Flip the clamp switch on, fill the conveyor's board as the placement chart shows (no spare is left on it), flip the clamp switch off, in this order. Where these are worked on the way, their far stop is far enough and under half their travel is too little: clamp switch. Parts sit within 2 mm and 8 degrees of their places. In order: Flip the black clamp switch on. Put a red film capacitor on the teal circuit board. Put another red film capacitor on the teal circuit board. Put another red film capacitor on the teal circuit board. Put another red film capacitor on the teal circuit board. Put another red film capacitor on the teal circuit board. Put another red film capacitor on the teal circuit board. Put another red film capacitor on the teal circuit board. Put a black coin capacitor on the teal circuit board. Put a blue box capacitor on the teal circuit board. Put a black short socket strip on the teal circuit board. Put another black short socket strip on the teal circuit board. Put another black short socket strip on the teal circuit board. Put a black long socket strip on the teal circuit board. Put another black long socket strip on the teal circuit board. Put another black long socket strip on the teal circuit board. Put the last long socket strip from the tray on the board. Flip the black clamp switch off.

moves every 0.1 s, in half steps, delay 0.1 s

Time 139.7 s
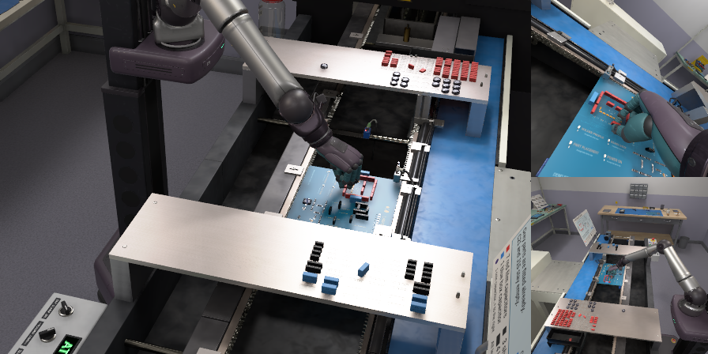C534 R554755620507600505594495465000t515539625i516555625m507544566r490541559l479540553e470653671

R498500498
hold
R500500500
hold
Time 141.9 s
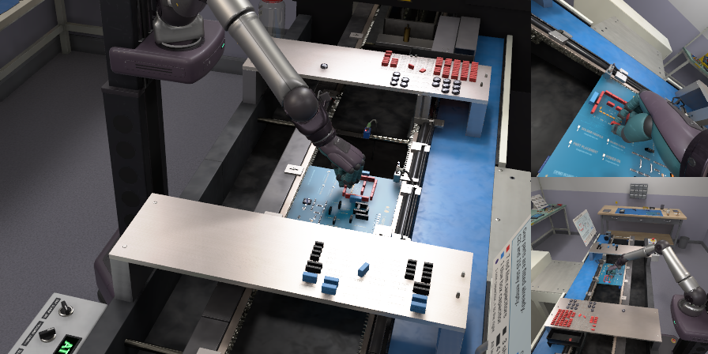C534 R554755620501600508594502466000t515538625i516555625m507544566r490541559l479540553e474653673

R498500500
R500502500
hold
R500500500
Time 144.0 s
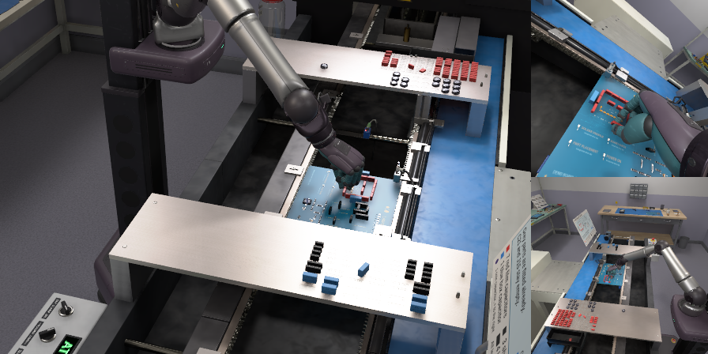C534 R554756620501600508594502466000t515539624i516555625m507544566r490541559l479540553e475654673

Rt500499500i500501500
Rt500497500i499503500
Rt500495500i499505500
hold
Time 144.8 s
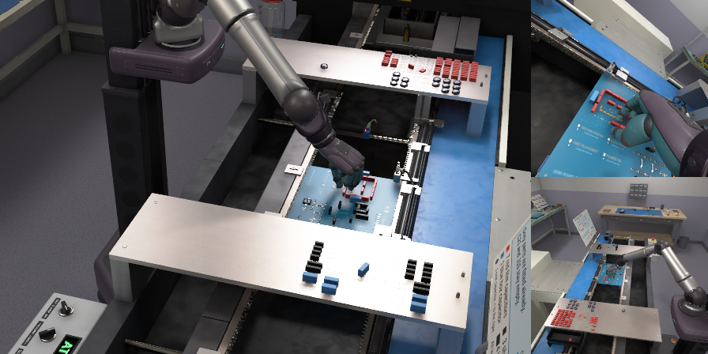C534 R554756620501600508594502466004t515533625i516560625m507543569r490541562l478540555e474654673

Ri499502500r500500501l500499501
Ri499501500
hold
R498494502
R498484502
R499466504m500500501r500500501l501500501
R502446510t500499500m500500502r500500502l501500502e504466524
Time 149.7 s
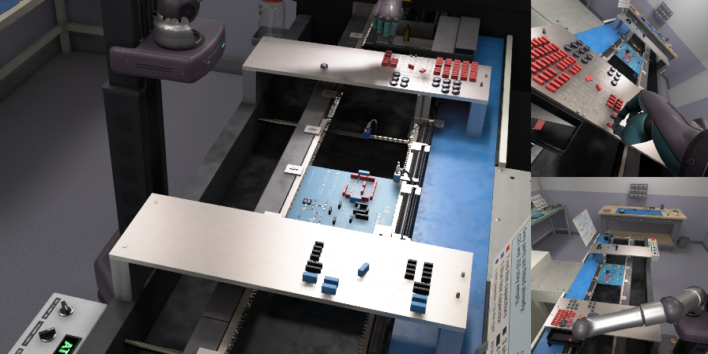C534 R595725754499600497472497404000t516541623i517553623m506543572r491540564l479539558e512658785

R493516497500492500500
R493522497500492500500r500500502
R495524497
R498520498
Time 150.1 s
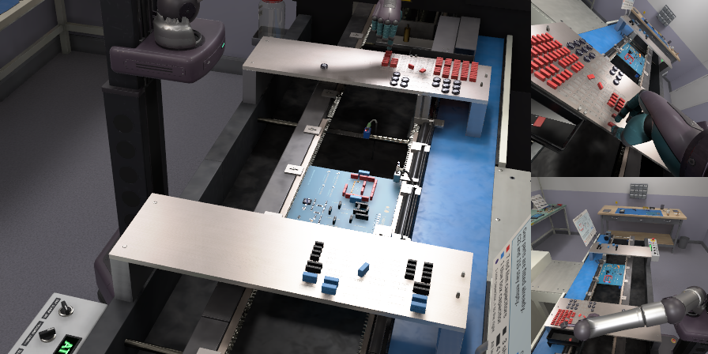C534 R594727754499600497476497403001t515535624i516558625m506544574r490540566l478539560e512657786

R498516498
R498508498
hold
hold
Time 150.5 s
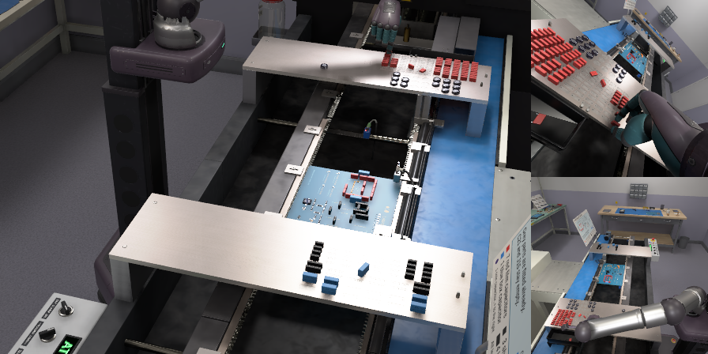C534 R594731753499600497477497403002t515534624i516559625m506544574r490540566l478539560e512658786

hold
hold
hold
R495498497
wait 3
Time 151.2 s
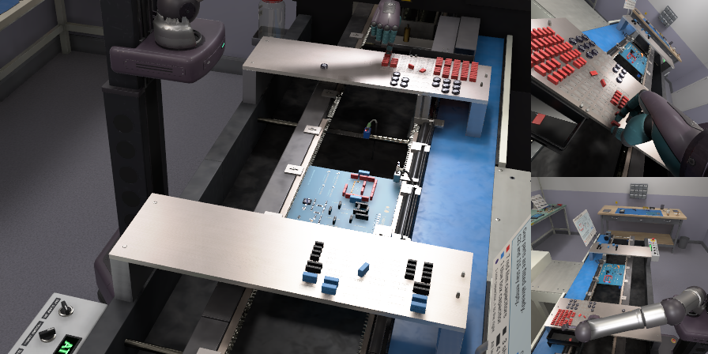C534 R594731753499600497477497403002t515534624i516559625m506544574r490540566l478539560e512658786

hold
Rt500506500i500496500
hold
Rt500506500i500495500
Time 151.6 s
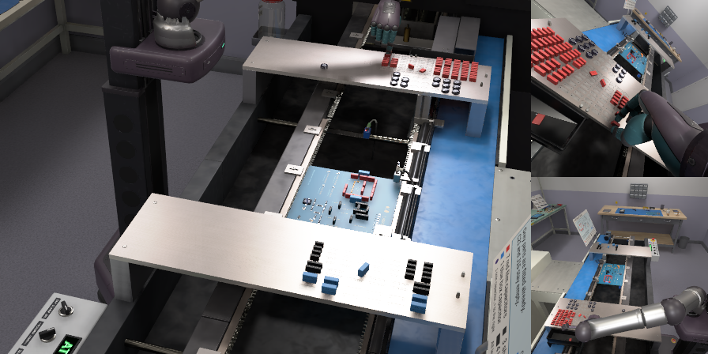C534 R594731753499600497477497403001t515535625i516558625m506544574r490540566l478539560e512658786

Rt500501500i500499500
Rt501505498i501495498m500500499r500500499l501500499
Rt501506497i501494497m500500497r500500497l501500497
Rt500508498i501493498
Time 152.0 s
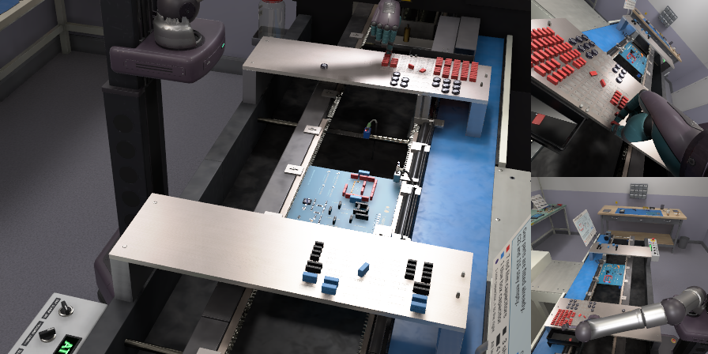C534 R594731753499600497477497403000t515538625i516556626m506544574r490540566l479539560e512658786

R498494498m500500497r500500497l500500497
R498486498m500500497r500500497l500500498
R497468496t501507498m500500497r500500497l500501498
R494450489
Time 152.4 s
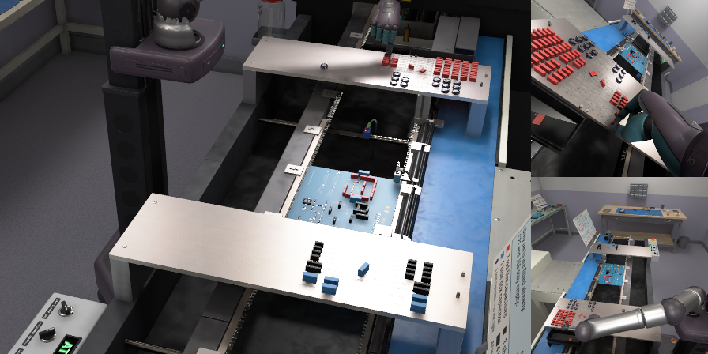C534 R594730753499600497477497403000t515539625i516556626m506544570r490540562l479539556e512658786

R483448458500498500500m500500497r500501498l500501498
R472456421500494500500
R463472392500480500500
R461484380498466500500
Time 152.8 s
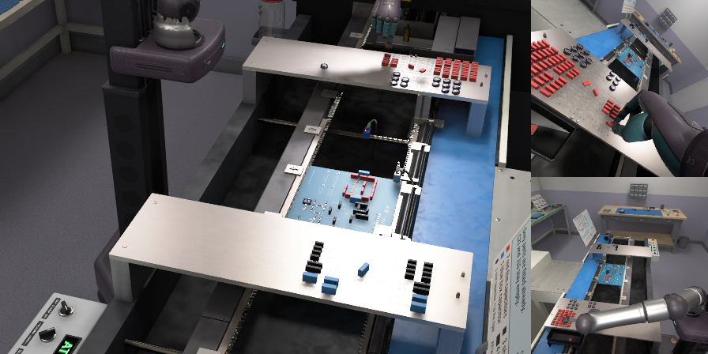C534 R592723747499600497478497402000t515539625i516556626m506544567r490541559l479540554e509652784

R459494379498456498500
R459498377498454498500
R457498377498452498500
R458498375498452498500
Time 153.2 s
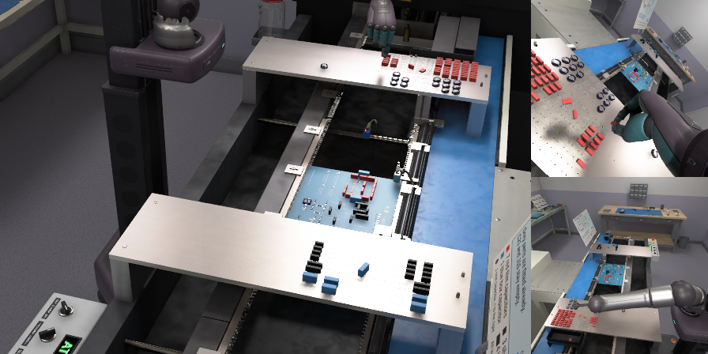C534 R586721727500600497501497400000t515539625i516556626m506544566r490541559l479540553e503640780

R459498377496452499500
R459498377496452499500
R457498377498452498500
R457498377498452498500
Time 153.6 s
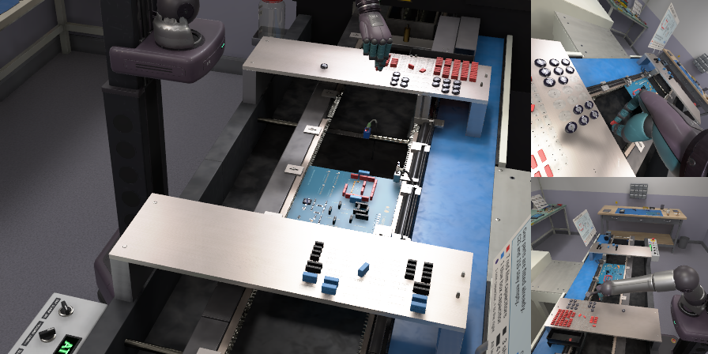C534 R580721705502600496529495404000t515539625i516556626m506544566r490541559l479540553e498630770

R458498375498452498500
R459500377498452498500
R460502383499454496500
R463504390499458496500e459478367
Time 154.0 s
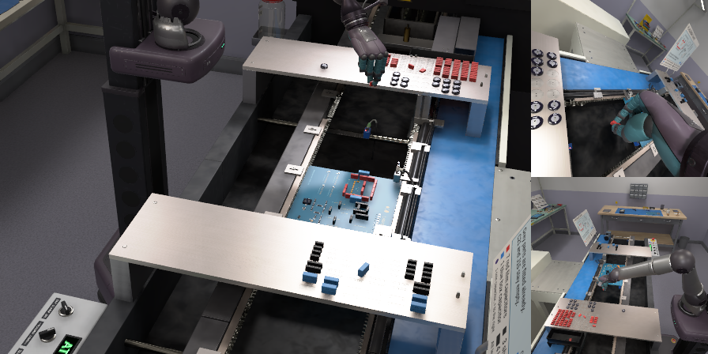C534 R573721684503600496555495417000t515539625i516556626m506544566r490541559l479540553e493623751

R464508398499460496500e460488369
R469514406498462498500e457500367
R470518408498462498500e448508360
R470528410500462498500e441522353
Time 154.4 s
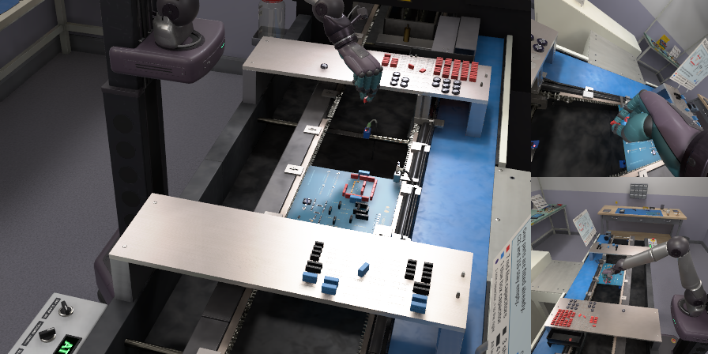C534 R568723666505600496574494433000t515539625i516556626m506544566r490541559l479540553e487620728

R468534408500462498500e436534348
R467542404502460498500e427552339
R466548398501456496500e418574335
R465554392501460496500e422588348
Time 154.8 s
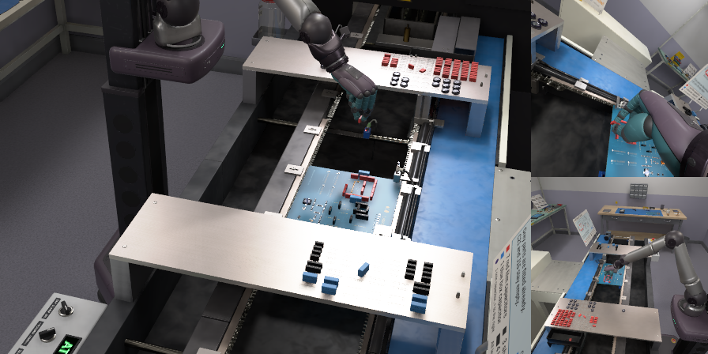C534 R563729650506600497587493452000t515539625i516556626m506544566r490541559l479540553e477625703

R463558388499472496500
R466564398499484496500
R471570417500494498500
R479570445
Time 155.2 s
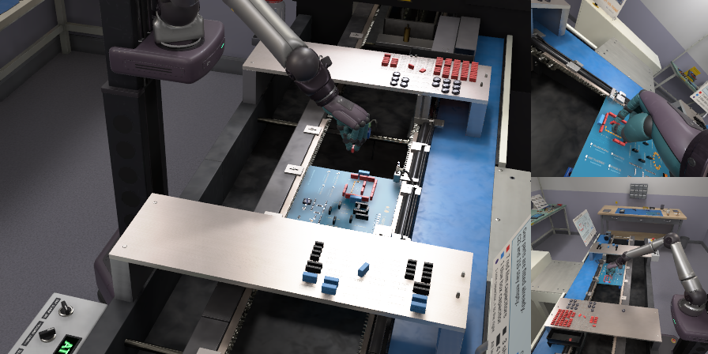C534 R557738631508600498595492469000t515539625i516556626m506544566r490541559l479540553e466640680

R488562472
R495544493
hold
hold
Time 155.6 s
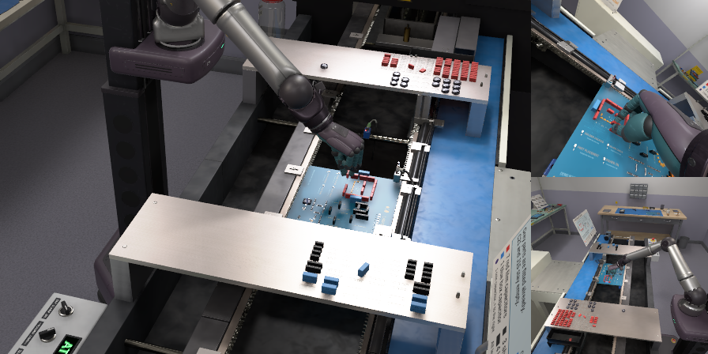C534 R555750624508600499595492470000t515539625i516556626m506544566r490541559l479540553e465650672

R498500502
hold
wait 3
R501498506
hold
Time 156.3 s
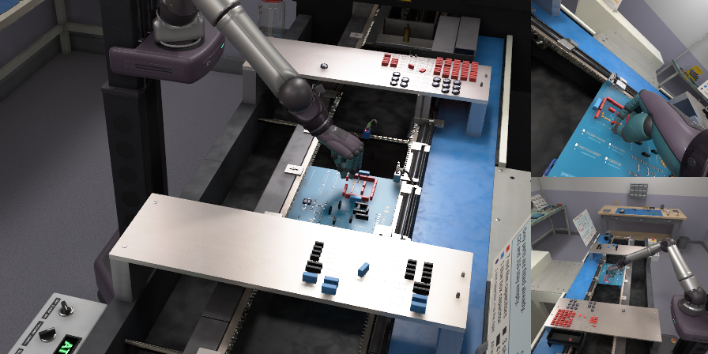C534 R555751624508600498595492469000t515539625i516556626m506544566r490541559l479540553e465650672

hold
hold
hold
R499502504500502500500
R499508504500504500500
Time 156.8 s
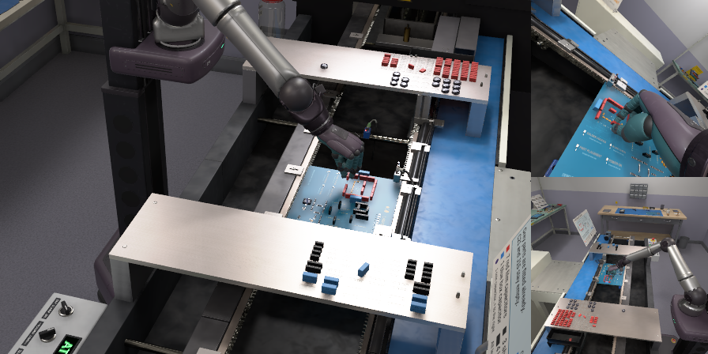C534 R555751624508600498595492469000t515539625i516556626m506544566r490541559l479540553e465650672

R499512506500504500500
R499514504
R499512504
R498510502
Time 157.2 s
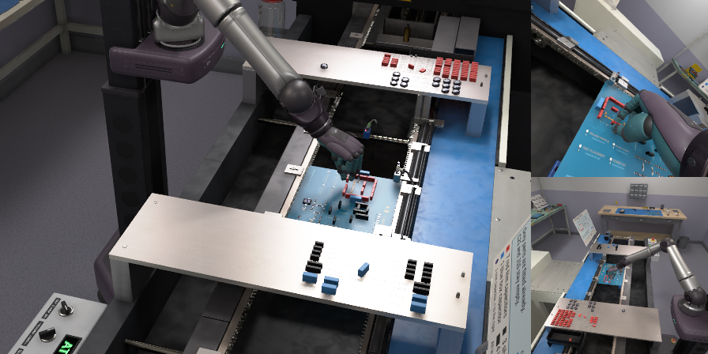C534 R555753625508600498594492467000t515539625i516556626m506544566r490541559l479540553e466651672

R498508502
R498506502
hold
R498502502
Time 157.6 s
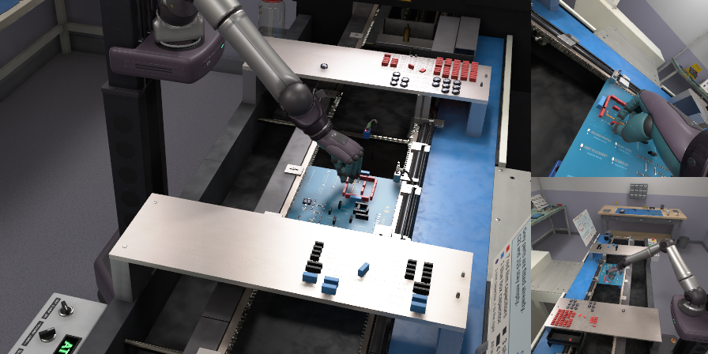C534 R555755625508600498594492467000t515539625i516556626m506544566r490541559l479540553e466652671

hold
R498502500
R500500500
hold
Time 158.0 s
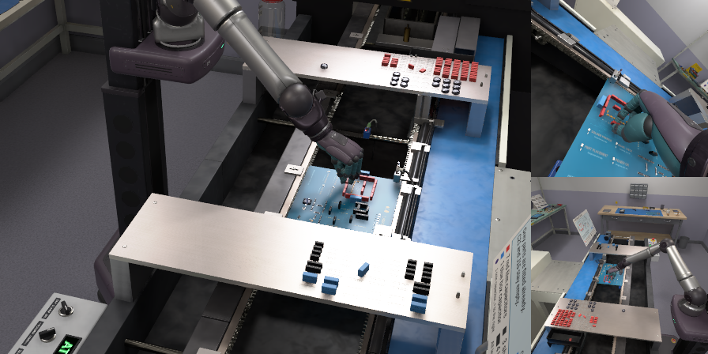C534 R555755625508600498594492467000t515539625i516556626m506544566r490541559l479540553e466652671

hold
R501498504
R499498504
R497498505
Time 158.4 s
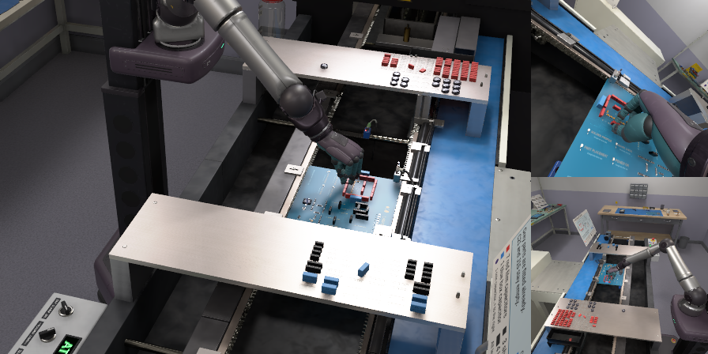C534 R555755625508600498594492467000t515539625i516556626m506544566r490541559l479540553e466652671

hold
R496498501
hold
R498498498
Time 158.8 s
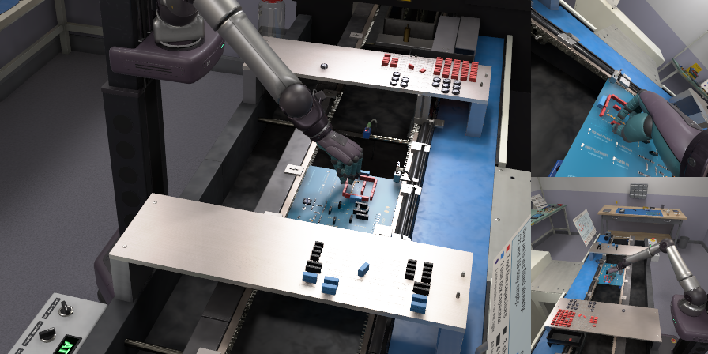C534 R555755625508600498594492467000t515539625i516556626m506544566r490541559l479540553e466652671

R500498500
hold
R500500502
R499500504
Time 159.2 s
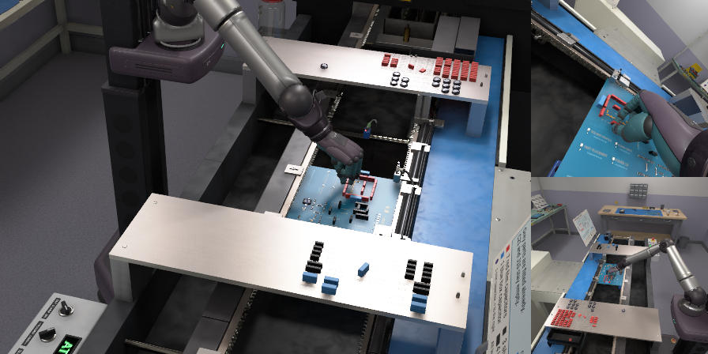C534 R555755624508600498594492467000t515539625i516556626m506544566r490541559l479540553e466652671

R499500504
hold
hold
Rt502505498i501495498
R498500502t500502500i500498500
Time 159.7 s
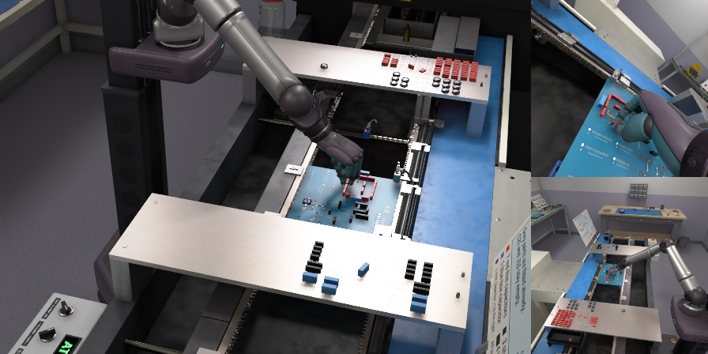C534 R555756625508600498594492467000t515539625i516556626m506544566r490541559l479540553e466652670

Rt500499500i500501500
Rt500497500i500503500
Rt500495499i499505499
Rt500493499i499507499m500500502r500500502l500499502
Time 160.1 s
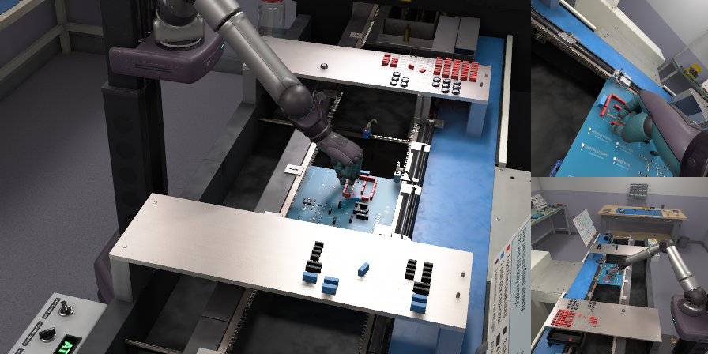C534 R555756625508600498594492467000t515538625i516557626m506544566r490541559l479540553e466653670

Rt500495500i499504500m500501504r500500503l501498503
Ri500501500r500500504
Rm500501503l501499502
Rt500501500m500500502l500500502
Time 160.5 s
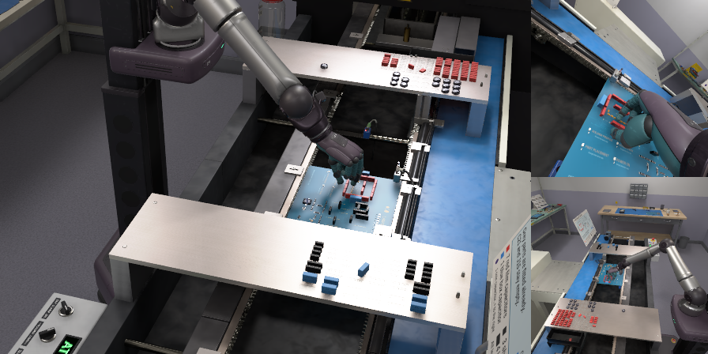C534 R555756625508600498594492467007t515531624i515563626m506544570r491541562l479539556e466653670

Rm500500502r499500502
R498492502m500500502
R498484502r500500502l500500501
R498464502r500499501l500500501
R501448508m500499501r500499501
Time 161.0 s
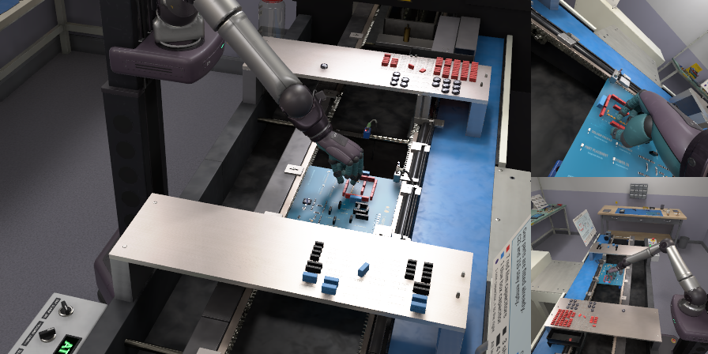C534 R555755625508600498594492467006t515532625i516562625m507545573r490541565l479539558e466652671

R509430533500504500500
R517422560500508500500m500499501
R525422585500522502500
R527430595500534502500
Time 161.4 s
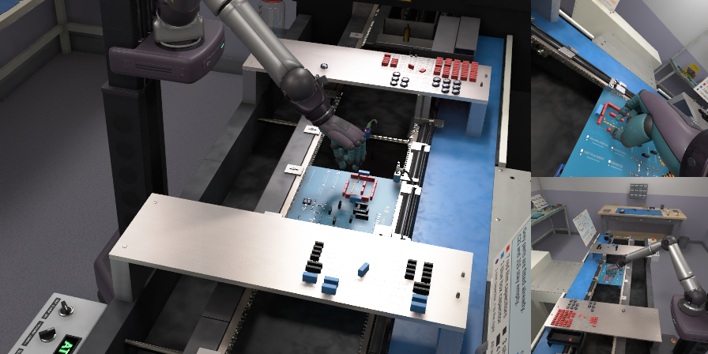C534 R556745629508600498594492466005t515532625i516562625m507544574r490540566l479539559e466643677

R529436597500542502500
R528438593500544502500
R526440589500544502500e582442667
R525444585500542500500e572460665
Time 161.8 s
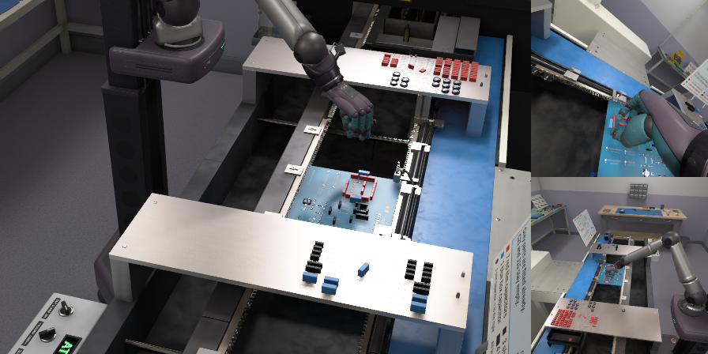C534 R561734645506600497584493446005t515532625i516562625m507543574r490540566l479539559e479628700

R525450583500540500500e563476658
R525456585500540502500e556490655
R528462589500540502500e549502648
R529470597501542504500e546514651
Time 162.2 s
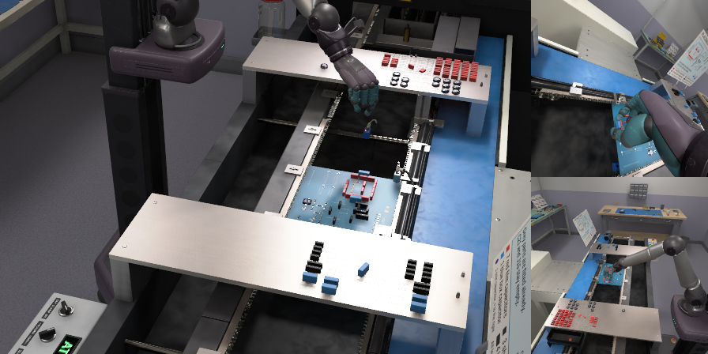C534 R566725660506600497568494427005t515532625i516562625m507543574r490540566l479539559e490622727

R532476604500544502500e544528651
R535484612498548502500e541540647
R536490614498548502500e537548638
R536496614499548504500
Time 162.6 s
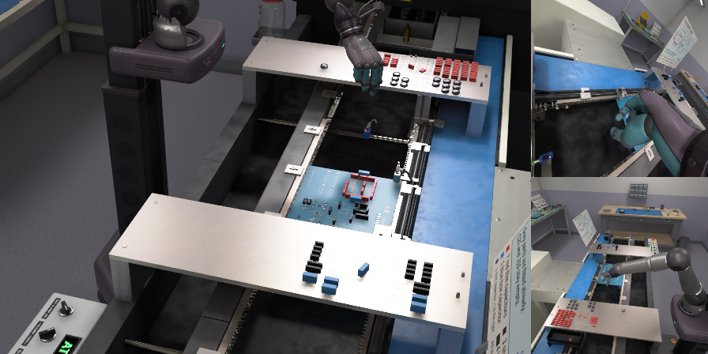C534 R571721677504600496547495412005t515532625i516562625m507543574r490540566l479539559e496625753

R536498614501548504500
R536500616500548502500
R534500616502548502500
R534502614502548502500
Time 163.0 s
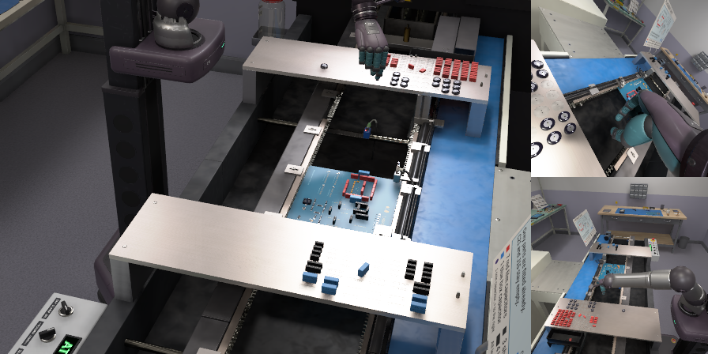C534 R577720697502600496520495402005t515532625i516562625m507543574r490540566l479539559e501634772

R533502612502548502500
R534502614502548502500
R534502616502546502500
R534502618502536502500
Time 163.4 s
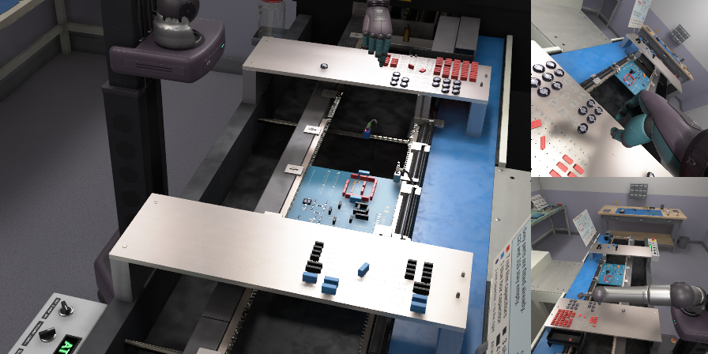C534 R584720717501600496491496401005t515532625i516562625m507543574r490540566l479539559e505644782

R537502620502524502500
R534504614502512502500
R530508603502506502500
R519518574
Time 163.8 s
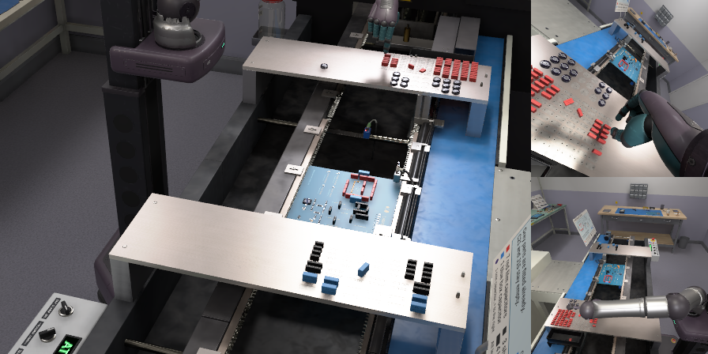C534 R590721738500600496473497404005t515532625i516562625m507543574r490540566l479539559e509653786

R511526545
R505522519
hold
hold
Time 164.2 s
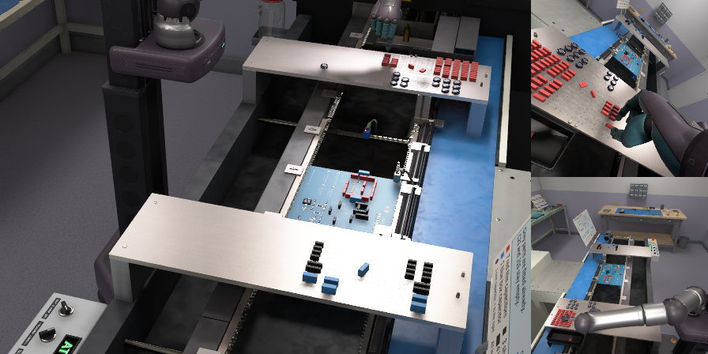C534 R593724749499600497472497404005t515532625i516562625m507543574r490540566l479539559e511658787

hold
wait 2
R495498497
R495498495
hold
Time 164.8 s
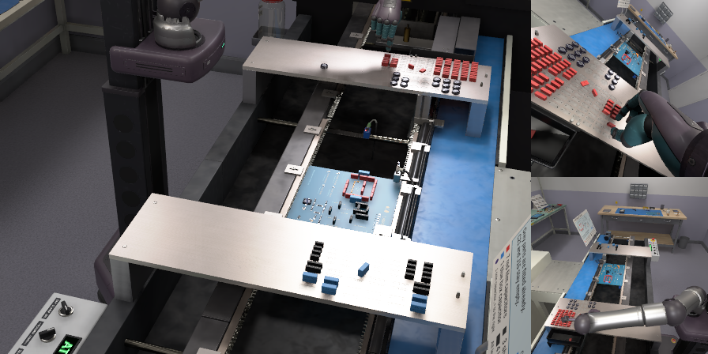C534 R593725749499600497472497404005t515532625i516562625m507543574r490540566l479539559e511658787

hold
hold
Rt500502500i500497500
Rt501506499i501495499
Rt500502500i500498500
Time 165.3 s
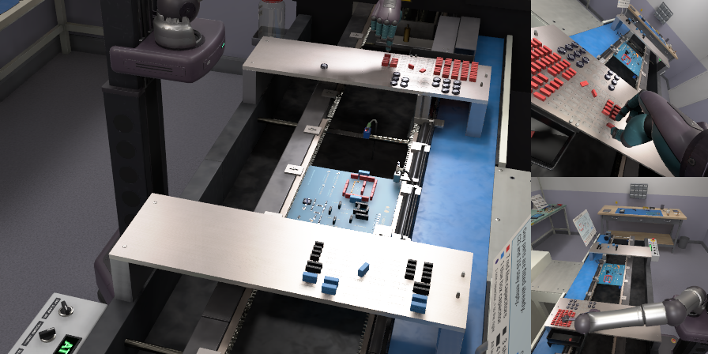C534 R593725748499600497472497404003t515533624i516560625m507543574r490540566l479539559e511658787

Rt501507498i501495498m500500499r500500499l500501500
Rt500499500i500501500m499500500r500501500l500500501
R495506497i500501501r500500501
R493516495m500500501r500500501
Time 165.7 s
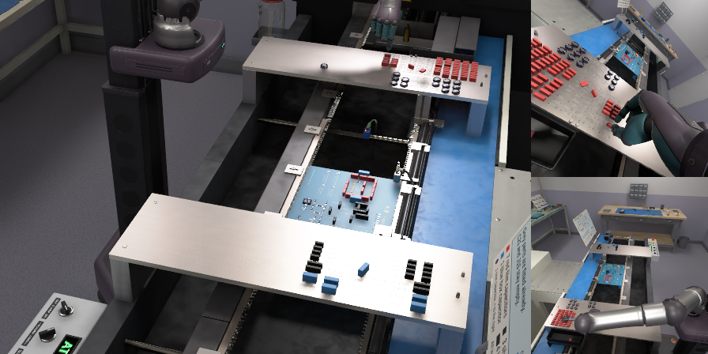C534 R593725748499600497472497404000t516537624i516557624m506543574r490540566l478539559e511658787

R493524497
R496526499
R498522498
R498516498
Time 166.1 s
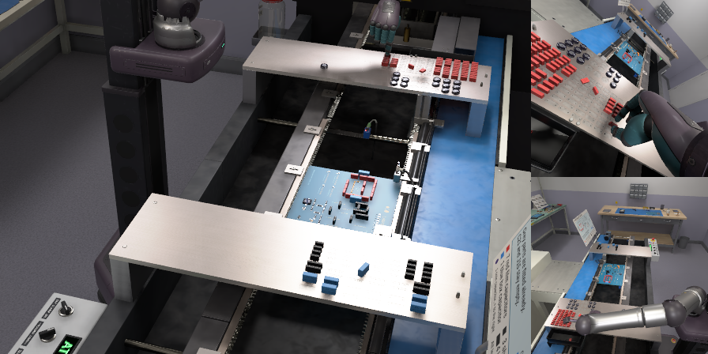C534 R592729748499600497472497404001t515535624i516559626m506543574r490540566l478539560e511659788

R498510498
hold
hold
hold
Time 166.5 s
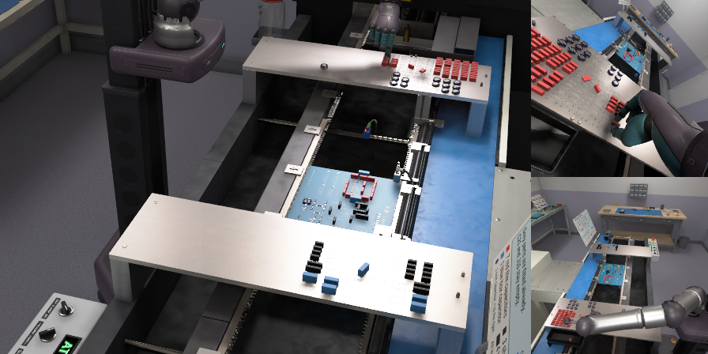C534 R593731748499600497472497404001t515535624i516559626m506543574r490540566l478539560e512660788

hold
Rt500504500i500494500
hold
Rt500504500i501493499
Rt500501500i501496499
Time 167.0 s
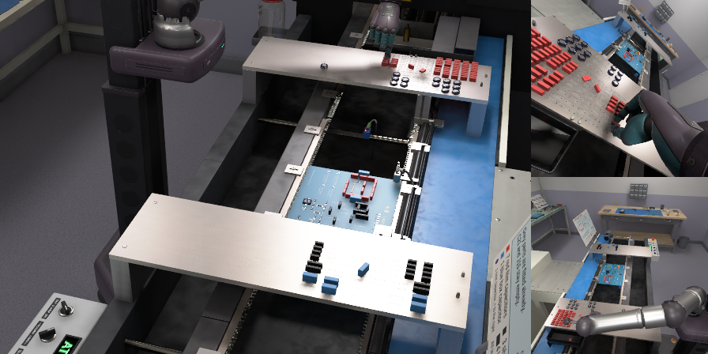C534 R593731748499600497472497404000t515537624i516556626m506543574r490540566l478539560e512660788

Rt500505498i501493497m500500498r500500498l501501498
Rm500500497r500500497
R498496498t500507498i501493498m500500497r500500497l501500497
R498490498m500500497r500500497l500500497
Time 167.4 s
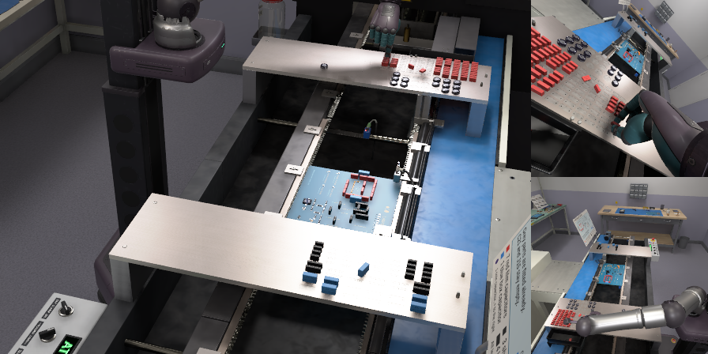C534 R593731748499600497472497404000t515537624i516554626m506544573r490540565l479539558e512660788

R498478498m500500497r500500497
R495460497m500500497r500500497l500501498
R491450479500498500500
R479450445500496500500t501505498m500500497r500501498l500501498
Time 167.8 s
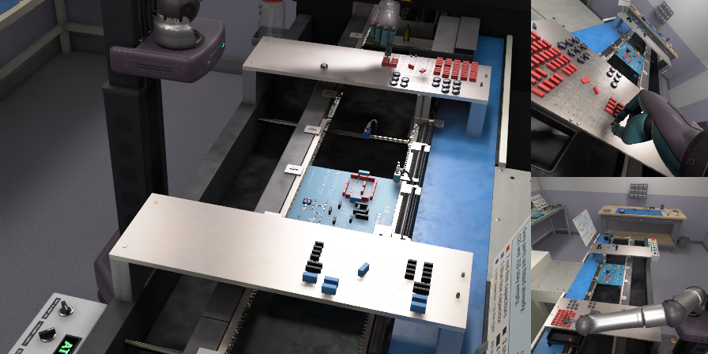C534 R593728748499600497473497404000t515538624i516554626m506544569r490540561l479540555e511659788

R470462412500486500500
R463478392500472500500
R463490388498460498500
R461494389498454498500
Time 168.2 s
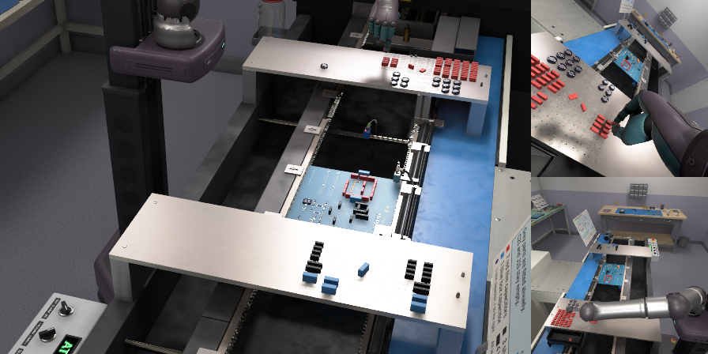C534 R589721736499600498480497402000t515537624i516554626m506544566r490541559l478541553e508650785

R460496387498452498500
R460498387498452500500
R462500386498452498500
R463500388498452498500
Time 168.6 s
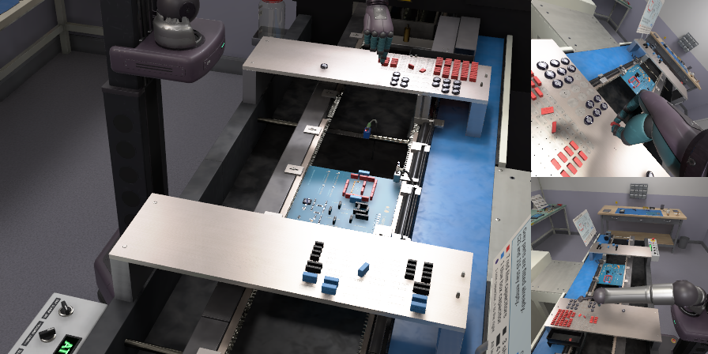C534 R583721716500600497508497400000t515537624i516554626m506544566r490541559l478541553e502639780

R462498386498452498500
R462498386498452498500
R460498387498452498500
R461500389498452498500
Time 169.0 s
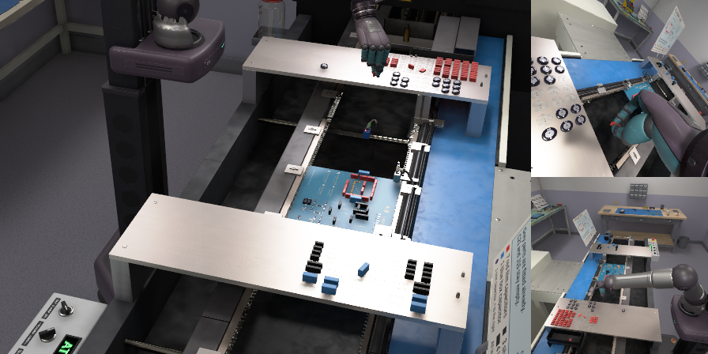C534 R576721694502600496539496408000t515537624i516554626m506544566r490541559l478541553e497628763

R461502389498452498500
R463506390500454498500t502506499r500501500e465468362
R465510394499454496500e462478358
R467516402499458496500e458488359
